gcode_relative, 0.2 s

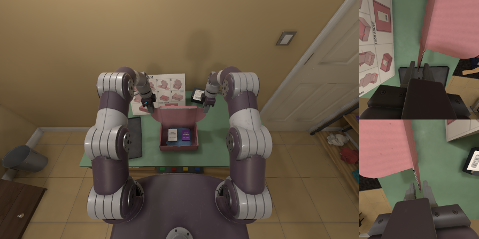R 557 -159 958, -4 8 -100, 100 1 -4, 22. L 554 172 958, -4 -8 -100, -100 -1 4, 23. Base. Head 0 54. Camera 17 0 1608, 58 0 -81, 0 -100 0

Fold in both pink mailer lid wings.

T1 G91 G1 X0.0 Y-0.5 Z-0.9 A0.0 B0.0 C0.0 S19.4
T2 G91 G1 X0.2 Y-0.8 Z-1.0 A-0.2 B0.0 C0.0 S20.0
